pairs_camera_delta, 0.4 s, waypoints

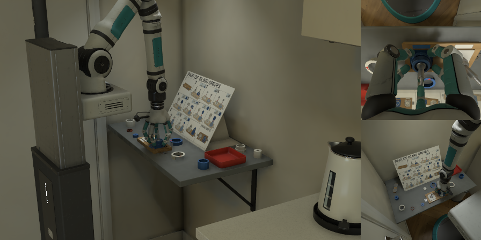R -97 90 2151, 1 95 31, 44 -28 85, 56, tips 0 -35 146, 34 -11 147, 21 29 147, -21 29 146, -34 -11 147. Base. Camera 792, -1 -95 -31

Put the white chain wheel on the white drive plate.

position x=+26 y=-52 z=-34 rotation rx=+0.0 ry=-1.7 rz=-0.6 grip=+1 thumb thumb_x=+0 thumb_y=+0 thumb_z=+0 index index_x=+1 index_y=+0 index_z=+0 middle middle_x=+0 middle_y=+1 middle_z=+0 ring ring_x=+0 ring_y=+0 ring_z=+0 little little_x=+0 little_y=+0 little_z=+0 | base forward=+0 left=+0 turn_left=+0.0
